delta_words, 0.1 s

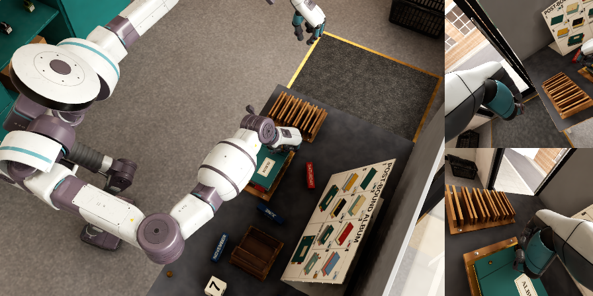R 195 1462 801, -2 100 1, 98 1 19, 3, tips 23 40 133, 27 71 135, 9 55 84. L 269 1249 1127, -1 100 -1, -87 0 49, 2, tips 21 -41 153, 24 -74 155, 9 -54 92. Base. Camera 2372, -1 87 49, 100 1 0

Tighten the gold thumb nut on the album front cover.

R left 2 down 1 away 1 tipnear 1 cw 24 close 3t502508497i500493497m500501498 L away 1 open 1t500501501i500500500m500500500 B500500500
